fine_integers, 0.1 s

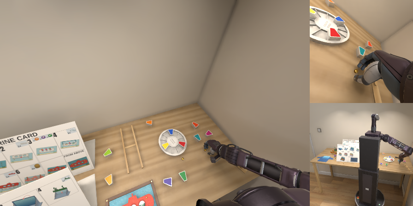R 330 -383 41, 0 2 -100, 100 -10 0, 22, tips 13 22 105, 20 56 105, 5 57 105, -8 34 55, -18 33 50. Base. Camera 129 -21 724, 68 -14 -71, -21 -98 0
32981,-38320,4111,-23183,-20988,-234,2193,1269,2216,10460,1971,5640,10496,518,5698,10497,-833,3376,5525,-1807,3270,5002,0,0,0

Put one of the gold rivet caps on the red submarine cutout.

33240,-39093,3671,-23218,-20999,-207,2226,1302,2172,10417,1970,5646,10495,516,5705,10494,-834,3379,5505,-1739,3260,4947,-12,-4,2
